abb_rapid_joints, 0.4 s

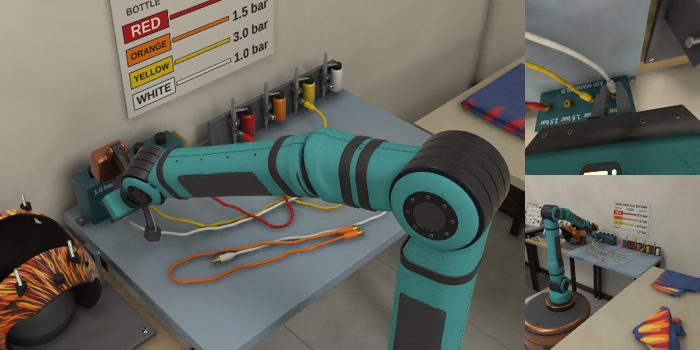R joints -15 -5 121 -19 27 28, 693 138 59, 63 2 -78, -3 100 0, 12. Camera -301 602 992, 60 -50 -62, -65 -76 -1
MoveAbsJ [-15.2,-4.7,120.9,-19.1,26.8,27.7], vmax, fine, tool0;
g_MoveTo 12.5;

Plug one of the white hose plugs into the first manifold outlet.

MoveAbsJ [-14.8,-3.8,119.7,-17.2,28.2,25.6], vmax, fine, tool0;
g_MoveTo 0.5;
